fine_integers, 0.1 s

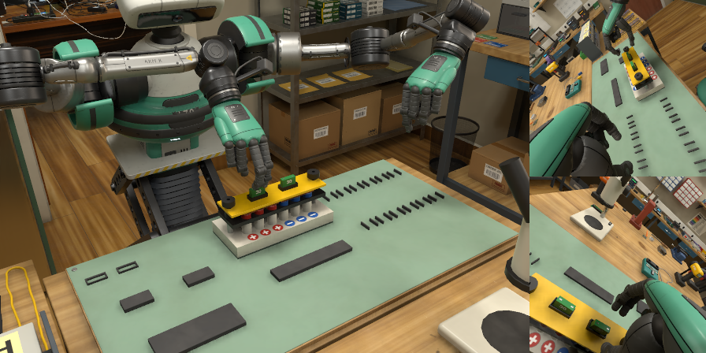R 477 -11 1020, 6 0 -100, 100 -1 6, 45, tips 15 17 124, 23 76 125, 6 76 125, -10 39 65, -22 39 58. L 529 334 1063, 0 0 -100, -20 98 0, 19, tips 15 -23 124, 15 -70 125, 6 -43 75, -10 -40 66, -21 -39 60. Base. Camera 1207 -392 1475, -76 43 -49, 50 87 -3
47663,-1053,101979,22016,21726,658,4464,1497,1680,12408,2313,7641,12515,640,7646,12513,-995,3932,6494,-2187,3944,5828,52923,33445,106301,3158,-31240,3,1878,1509,-2307,12426,1505,-7036,12546,585,-4334,7460,-992,-4000,6631,-2090,-3903,5964,0,0,0

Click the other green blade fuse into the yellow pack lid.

47061,-3442,106518,22178,21663,551,4466,1518,1695,12397,2317,7706,12493,686,7656,12507,-996,4030,6559,-2086,3945,5922,52873,33412,106338,3158,-31246,-4,1913,1489,-2270,12466,1463,-7089,12581,571,-4330,7466,-999,-4000,6660,-2106,-3904,5902,-9,-1,3
